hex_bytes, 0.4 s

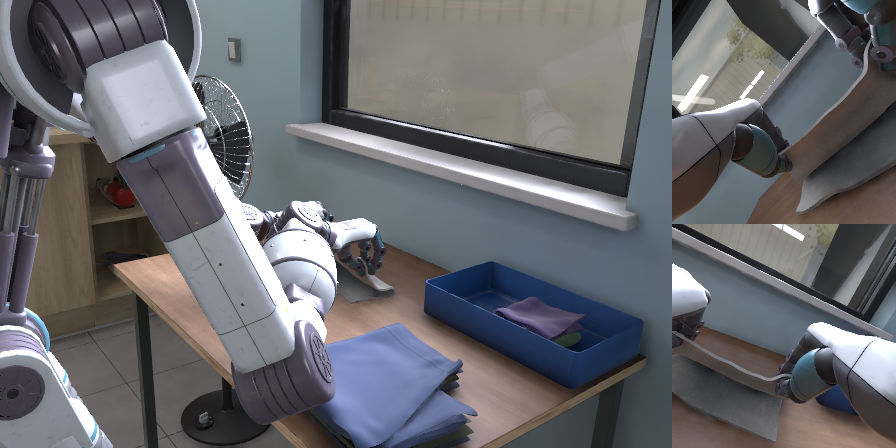R 80 539 1352, 31 87 39, 79 -46 40, 0, tips 21 44 154, 30 63 155, 5 61 155. L -11 539 1528, 46 67 59, -67 69 -27, 0, tips 20 -45 155, 30 -63 155, 6 -61 154. Base. Camera 619, 1 31 95, 100 -2 0

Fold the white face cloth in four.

7E097D808800800800FFF80080080080080080080080080081B69986D800800800FFF800800800800800800800800800800800800
